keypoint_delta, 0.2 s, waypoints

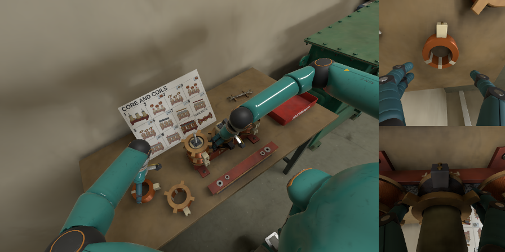R 53 655 444, -20 92 33, -84 1 -54, 111, tips 0 -65 145, 12 63 147, -12 64 147. L -316 653 251, -37 92 -11, 25 -1 -97, 111, tips 0 65 145, 12 -63 146, -12 -64 147. Base. Camera 755, -12 77 63, 99 16 0

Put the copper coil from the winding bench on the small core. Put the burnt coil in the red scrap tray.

R499500500507499501498501498t500500500i500500500m500501500 L501555503500499496500499505t500500500i500500500m500500500 B500500500
